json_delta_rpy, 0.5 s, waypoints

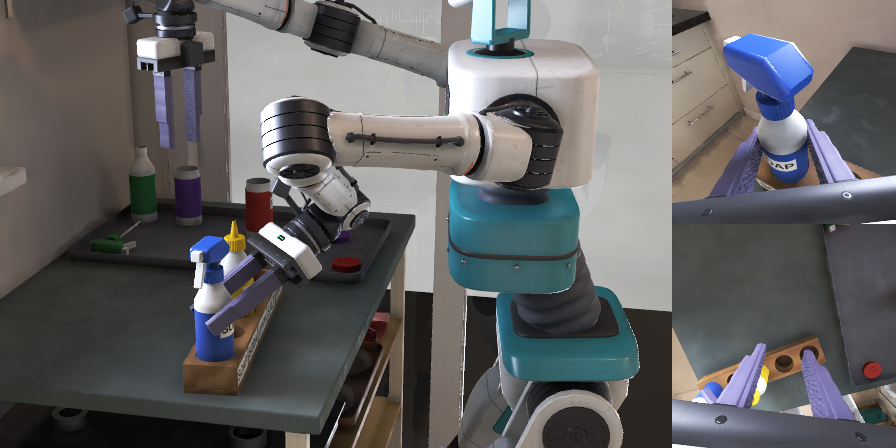R 577 -48 297, 0 0 -100, -52 -85 0, 48. L 478 238 106, 71 46 -53, 55 -84 0, 52. Base. Camera 167 1596 701, 9 -95 -31, -100 -9 0

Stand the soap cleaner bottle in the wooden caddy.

{"right": {"position": {"x": -0.1, "y": -0.4, "z": -0.1}}, "left": {"position": {"x": -0.8, "y": -0.4, "z": -9.8}, "rotation": {"roll": -0.1, "pitch": 0.0, "yaw": -0.1}, "grip": 0.51}}
